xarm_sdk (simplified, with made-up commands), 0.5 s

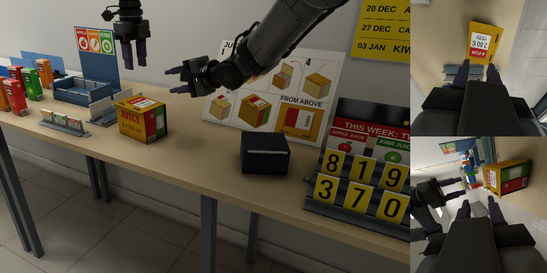R 190 81 211, -30 91 -30, 10 -28 -96, 40. L 142 231 234, 0 -1 -100, -95 -32 0, 40. Base. Camera -181 -636 458, 49 74 -46, 83 -55 1
right.set_servo_cartesian([189.9, 81.1, 211.4, -107.2, -0.1, 18.5])
right.set_gripper_position(364)
left.set_servo_cartesian([142.0, 230.7, 233.8, 179.8, -0.3, -71.2])
left.set_gripper_position(362)
base.move(0.0, 0.0, 0.0)

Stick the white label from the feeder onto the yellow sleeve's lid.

finish()
